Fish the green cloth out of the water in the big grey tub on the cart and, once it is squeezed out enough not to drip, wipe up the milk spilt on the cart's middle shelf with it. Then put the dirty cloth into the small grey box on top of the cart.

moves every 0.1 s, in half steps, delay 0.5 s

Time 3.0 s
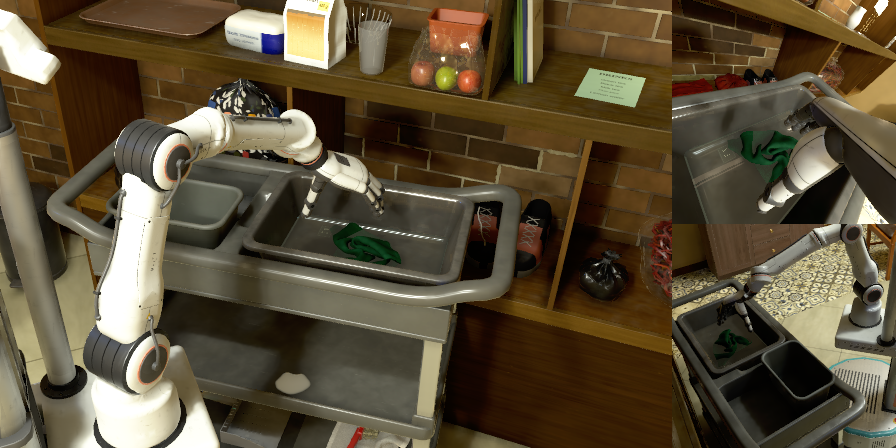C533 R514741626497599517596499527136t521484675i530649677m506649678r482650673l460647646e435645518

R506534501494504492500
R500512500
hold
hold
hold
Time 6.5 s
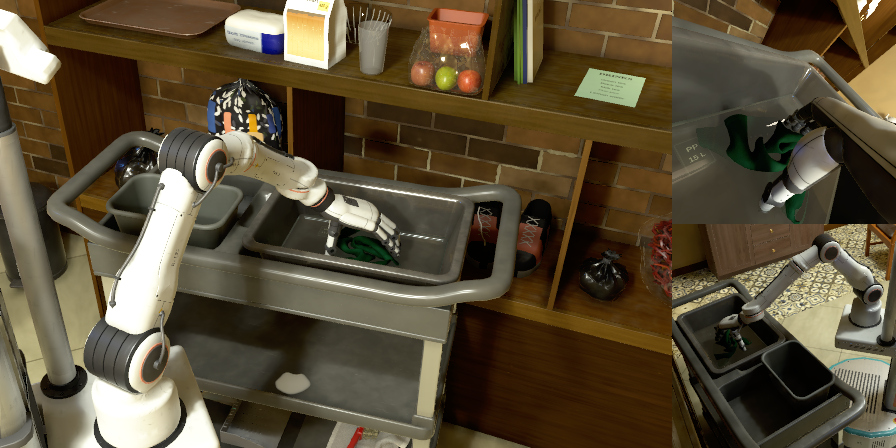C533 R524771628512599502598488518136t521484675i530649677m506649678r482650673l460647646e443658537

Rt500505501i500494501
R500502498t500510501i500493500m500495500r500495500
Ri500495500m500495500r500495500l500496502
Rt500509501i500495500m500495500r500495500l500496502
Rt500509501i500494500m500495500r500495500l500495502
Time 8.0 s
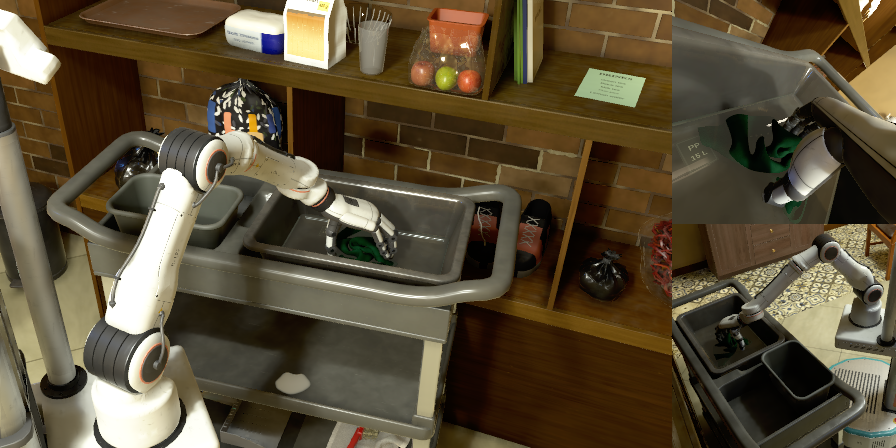C533 R524771628510599502598489519110t521498676i530627678m506632678r482632672l462620657e444658537

Rt500508501i500494500m500495500r500495500
Ri500495500m500495500r500495500
Rt500506500i500495500m500495500r500495500
Ri500495500m500495500r500495500
Rt500506500i500495500m500495500r500495500
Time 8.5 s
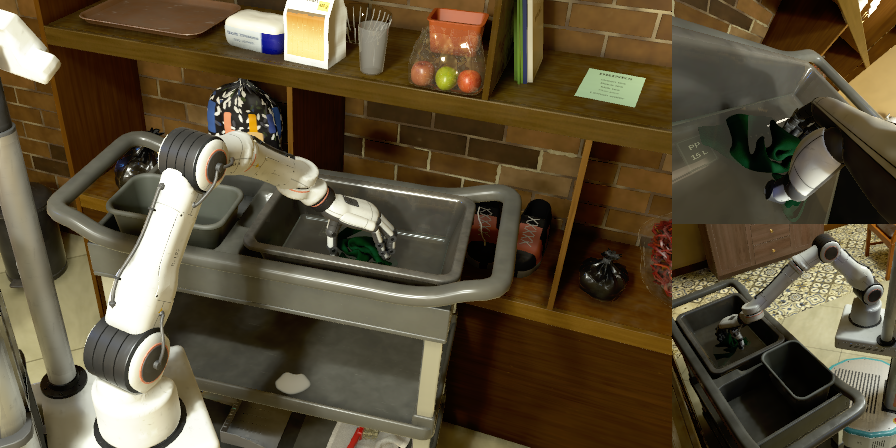C533 R524771628511599502598489519095t521505676i530618678m506624678r483624672l462619657e444658537

Rt500506500i500495500m500495500r500495500
Rt500506500i500495500m500495500r500495500
Rt500506500i500495500m500495500r500495500
Rt501506500i500495500m500495500r500495500
Rt501506500i500495500m500495500r500495500
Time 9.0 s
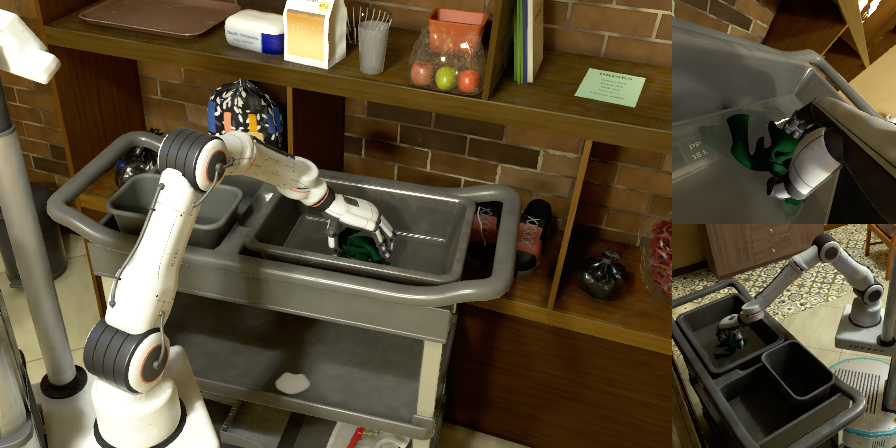C533 R524771628511599502598489518082t521510676i529611678m506616678r483616672l463622656e444658537

Rt500506500i500495500m500495500r499495500
Rt500506500i500495500m500495500r499495500
Rt500506500i500495500m500495500r500495500
Rt500506500i500495500m500495500r500495500
Rt500506500i500495500m500495500r500495500
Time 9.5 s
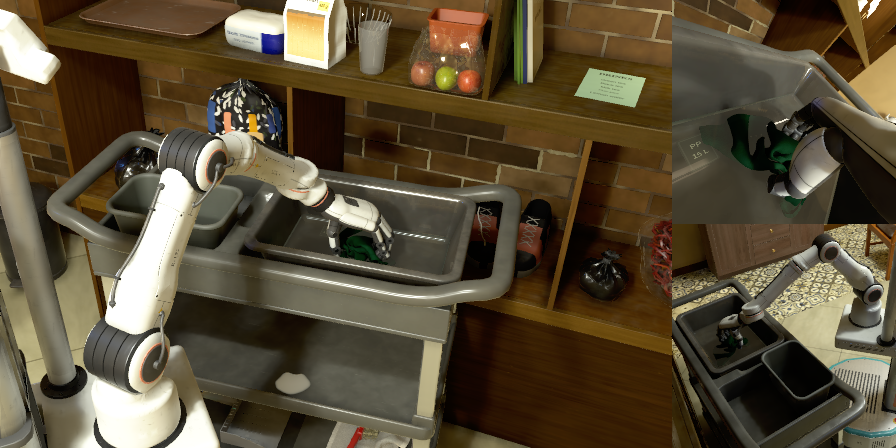C533 R524771628511599502598489518069t521516676i529604678m506609678r483609673l463622656e444658537

R499502498t500506500i500494500m500495500r500495500
Ri500494500m500495500r500495500
Rt500506500i500494500m500494500r500495500
Ri500493499m500494499r500495500
Rt500506500i500493499m500494499r500495500
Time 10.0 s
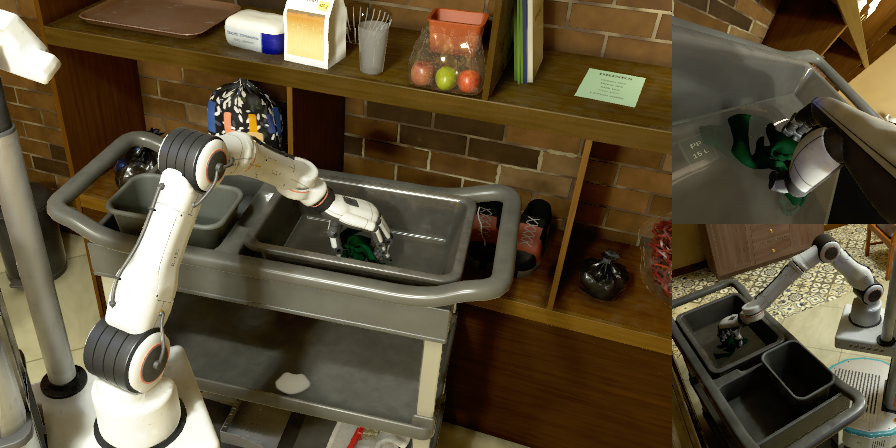C533 R524772628511599502598488518057t521521676i529597678m506601678r482602673l462622656e444658537

R499504496t500506500i500493500m500494500r500495500
Rt500506500i500494500r500495500
R500502498t500507500i500493500m500495500r500495500
Rt500507500i500491499m500493499r500494500
Rt500503500i500494499r500494500
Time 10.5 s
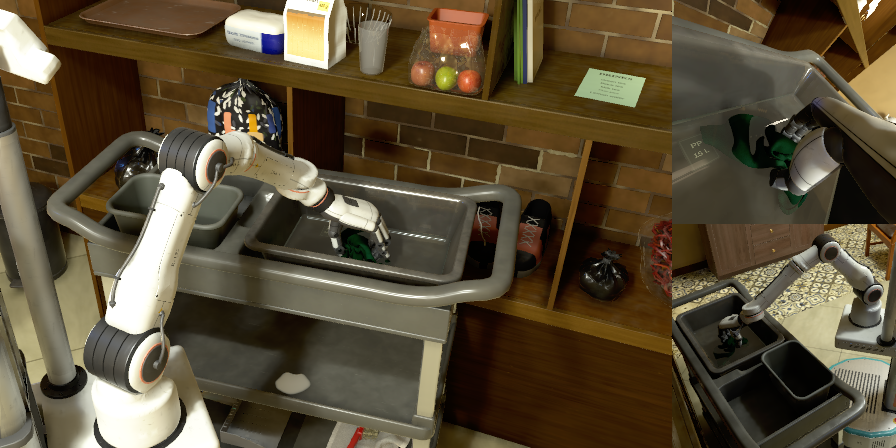C533 R524772628511599502598488518046t521525677i529590678m506594678r483594673l462622656e443658537

R499504496i500497498m500494499r500494500
Ri500498499m500494500r500494499
Rm500494499r500494499
R499502498m500493499r499494499
Ri500498499m500493499r499495500
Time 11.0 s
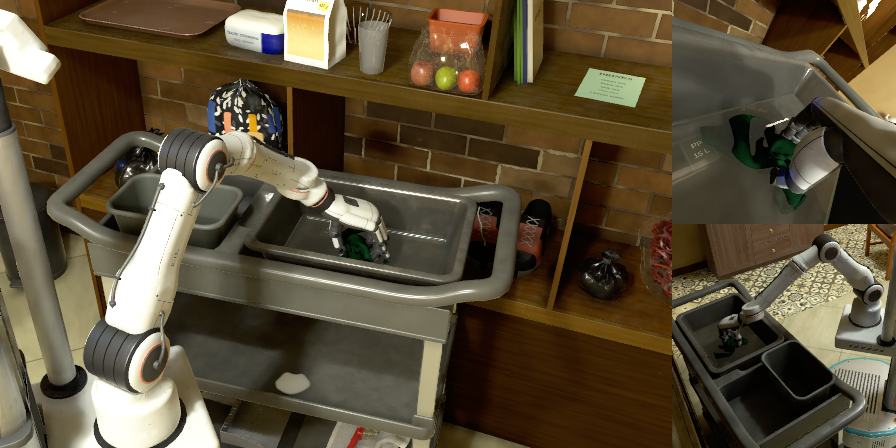C533 R524771628511599502598488518038t521527677i530584679m506587679r483587673l462622656e444658537

Rm500493499r500495500l499506498
Rt500509499i500495499m500497499
Rt501523496i499488497m500495497
R497504497t502536492i499482494m500491495l500504499
Rt503539489i499480492m501488494r500497499
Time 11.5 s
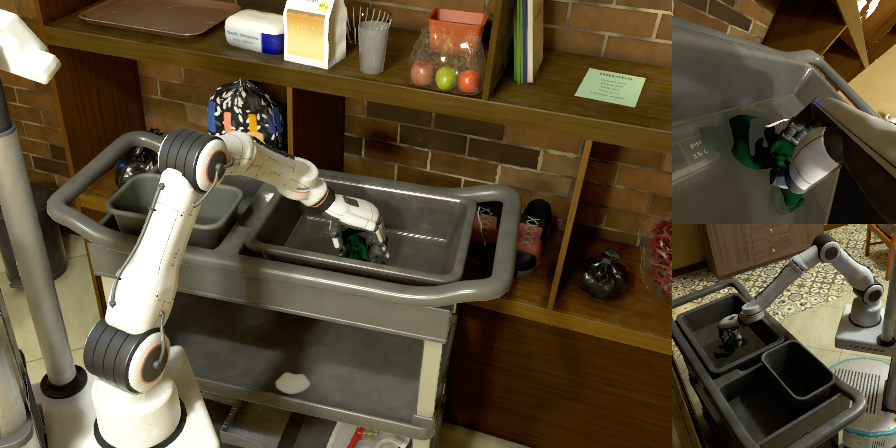C533 R524771628511599502598488518036t521526677i530584679m506582679r482580673l461622656e444658537

Rt503535490i499480493m501488495r500496499
Rm501488495
hold
Rt503533490i498480492m500487495r500496500
R499502498i498479492m501486495
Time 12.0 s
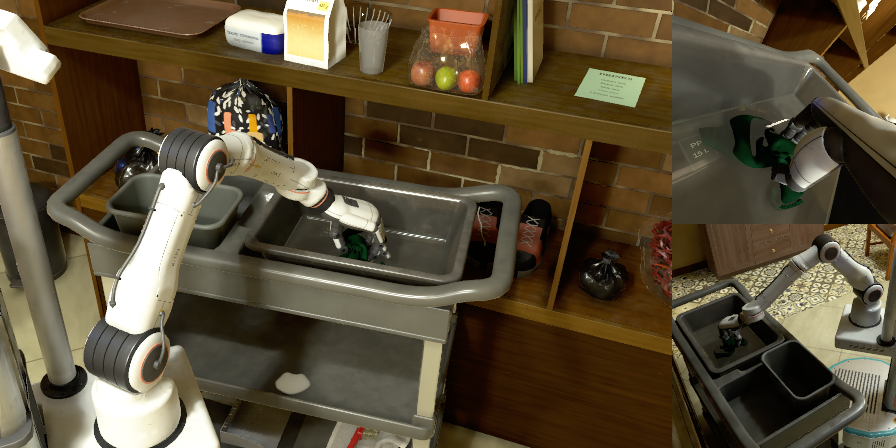C533 R524772628512599502598488519022t522537676i530580678m505581678r482577673l460625656e444658537

Rt503534490r500496499
hold
Rt503535489i499479492r500496499
R499496498500500500500m500486494
R497480497500502494500
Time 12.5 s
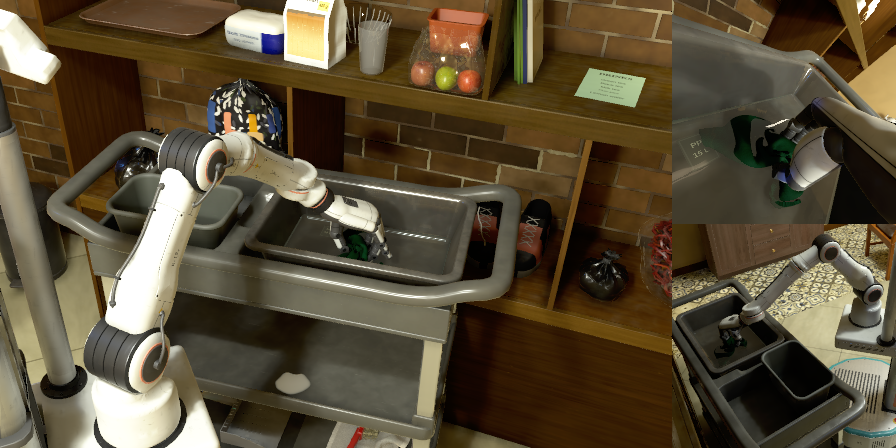C533 R524772628512599502597488519021t522537676i530579678m505580679r482574674l460626655e443658537

R494462499499502487500i497479492
R494440499501502482500t503536489
R494420499500504475500m501486494
R494414499501504473500i498477491
R494414500503504474500m502485493
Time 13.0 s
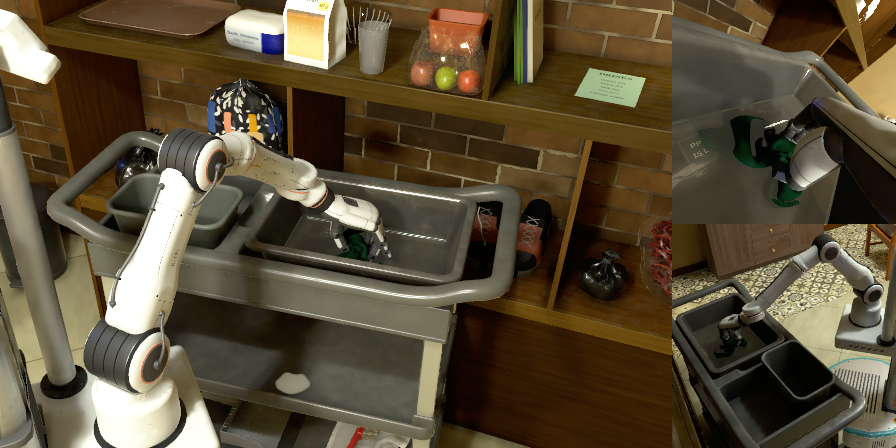C533 R524770628514599502597486518020t522537676i531578679m505579679r482573674l460626655e443657537

R494414499503504474500t504535489m502484493
R494414499503504474500
R495416497504504476500i500475490
R495416495505504479500t504535489
R496416493505504481500
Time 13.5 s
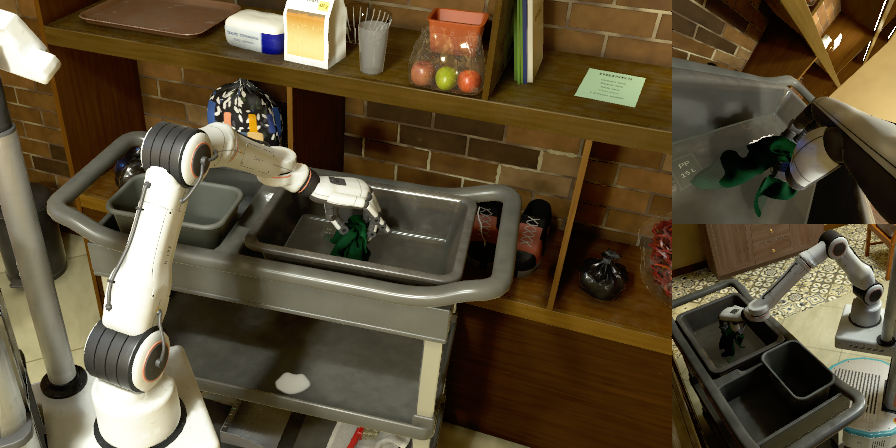C533 R524751628535594502592465515019t521539676i528580679m505580680r482573674l460626655e436652532

R495418495505504481500
R495430495506502485500i497475490
R497446495505502489500
R499470496502502492500m500483491
hold
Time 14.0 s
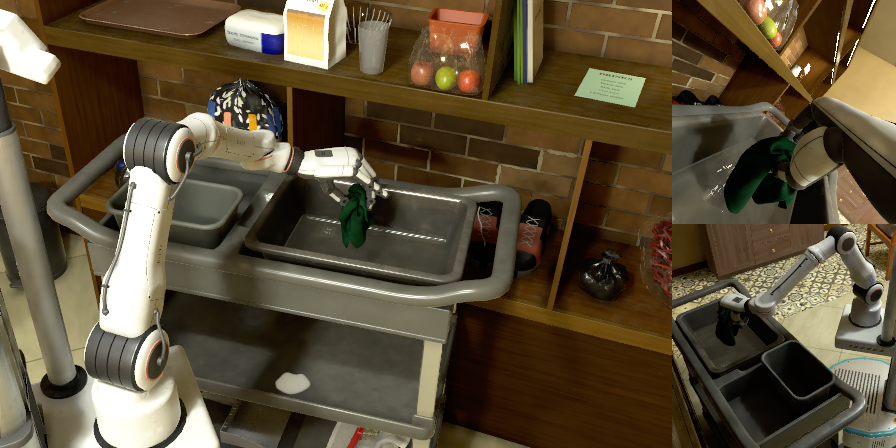C533 R524728627553584505584447511018t521540676i531580680m506580681r482573674l460626655e431648527

hold
hold
hold
R499496496501502496500
hold
